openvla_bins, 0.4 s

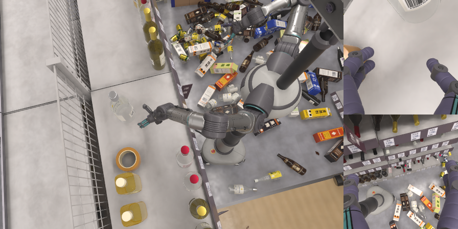R 258 -391 1190, -62 21 75, -4 -97 23, 83, tips 0 -50 96, 8 49 97, -8 49 97. L -123 28 1106, -59 23 78, 54 -61 59, 53, tips 0 33 96, 8 -32 97, -8 -32 97. Camera 2560, -4 -31 -95

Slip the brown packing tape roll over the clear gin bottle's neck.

128 128 128 128 128 128 255 128 128 128 128 128 128 128 128 128 95 188 116 110 105 86 165 128 128 128 128 128 128 128 128 128
